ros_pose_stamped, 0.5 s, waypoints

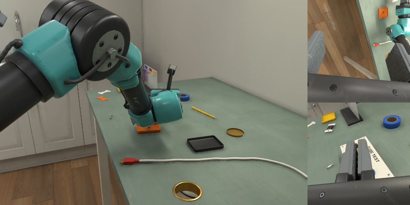R 866 -15 108, 71 70 -7, 70 -71 -2, 4. L 407 198 348, 67 -4 -74, 47 -75 47, 94. Camera 203 -594 394, 68 65 -35, 69 -73 -1
right_pose: {position: {x: 0.8658, y: -0.0148, z: 0.1082}, orientation: {x: -0.679, y: -0.273, z: -0.627, w: 0.266}}
right_gripper: {position: 0.0037}
left_pose: {position: {x: 0.4073, y: 0.1983, z: 0.3477}, orientation: {x: 0.874, y: 0.325, z: 0.329, w: 0.147}}
left_gripper: {position: 0.0940}

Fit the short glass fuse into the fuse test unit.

right_pose: {position: {x: 0.8706, y: -0.0181, z: 0.0901}, orientation: {x: -0.650, y: -0.276, z: -0.651, w: 0.278}}
right_gripper: {position: 0.0000}
left_pose: {position: {x: 0.4073, y: 0.1984, z: 0.3476}, orientation: {x: 0.874, y: 0.325, z: 0.329, w: 0.147}}
